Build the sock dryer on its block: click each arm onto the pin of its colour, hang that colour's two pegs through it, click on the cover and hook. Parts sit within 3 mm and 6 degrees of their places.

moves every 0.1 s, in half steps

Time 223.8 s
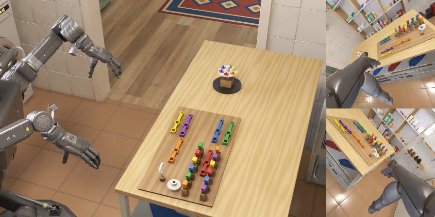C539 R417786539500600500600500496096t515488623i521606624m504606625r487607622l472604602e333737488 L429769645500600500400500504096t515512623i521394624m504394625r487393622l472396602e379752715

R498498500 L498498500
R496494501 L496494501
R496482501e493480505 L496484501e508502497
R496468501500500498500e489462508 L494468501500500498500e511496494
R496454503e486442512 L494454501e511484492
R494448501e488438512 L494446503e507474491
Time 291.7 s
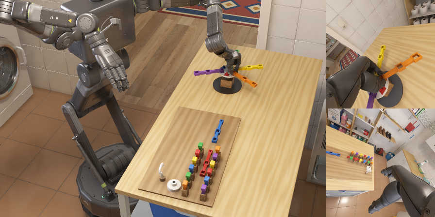C539 R447739595500600500568500427096t515488623i521606624m504606625r487607622l472604602e353683626 L570808703504600500425503434002t516464623i516439625m507455562r490457555l478458550e545739761

L498496500500512502500e500490510
L500492500500512500500
L500490498500506500500t501487496
L498490498
hold
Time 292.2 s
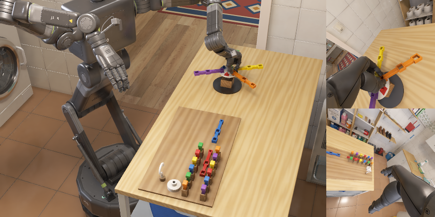C539 R448739595500600500568500427096t515488623i521606624m504606625r487607622l472604602e353683626 L570807703504600500421503439003t516465624i516439625m507455562r490457555l478458550e545738762

L498500498
L500506498
L498510500
L498512500
L498514498
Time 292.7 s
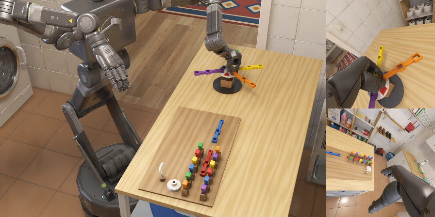C539 R448739595500600500568500427096t515488623i521606624m504606625r487607622l472604602e353683626 L570807703504600500421503439003t516464624i516439625m507455562r490457555l478458550e545738762

L498516498
hold
hold
L500514500
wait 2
L498518500t503478491i505525489m500500501r500500501l500500501
L500520500t504472487i506531485
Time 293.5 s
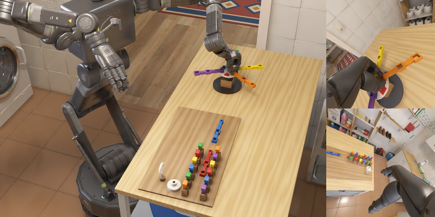C539 R447739595500600500568500427096t515488623i521606624m504606625r487607622l472604602e353683626 L570808703505600500421504439002t515464623i515439625m507455563r490457556l478458551e545738762

Lt504471487i506532484
Lt503471486i506531485r500499500
hold
hold
hold
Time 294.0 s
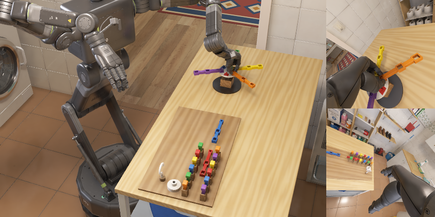C539 R447739596500600500568500427096t515488623i521606624m504606625r487607622l472604602e353683626 L569808703505600500421504439001t514463623i516439625m507455563r490457556l478458551e545739762

hold
hold
hold
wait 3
L502526500
L500534500
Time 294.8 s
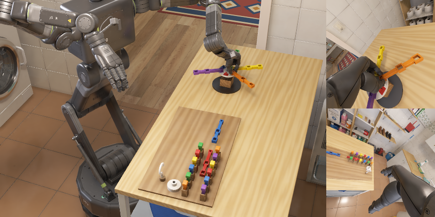C539 R447739595500600500568500427096t515488623i521606624m504606625r487607622l472604602e353683626 L569808703505600500421504438001t514463623i516439625m507455563r490457556l478458551e545739762

L500538500
L500538500
L500530500
L500522502
L500510502
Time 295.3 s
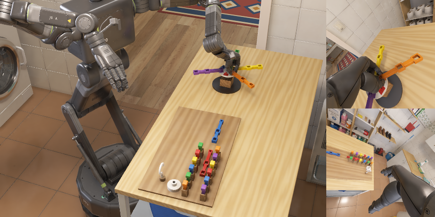C539 R447739595500600500568500427096t515488623i521606624m504606625r487607622l472604602e353683626 L569809703505600500421504438001t514462623i516438625m507455563r490457556l478458551e545739762

L502500500
L502498500
hold
L500500500
hold
hold
